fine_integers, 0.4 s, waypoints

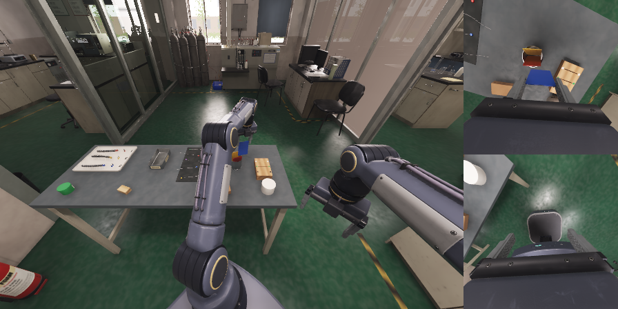R 376 30 290, 0 0 -100, 0 -100 0, 110. L 571 508 211, 5 9 -99, 88 -48 0, 59. Camera 33 62 722, 53 54 -65, 71 -71 0
37572,3007,29043,31402,21,-30,11000,57102,50846,21052,-26530,-15730,-1432,5894

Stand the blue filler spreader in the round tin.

37560,3009,29048,31410,23,-14,11000,55885,54780,20821,-26140,-16253,-1513,4929
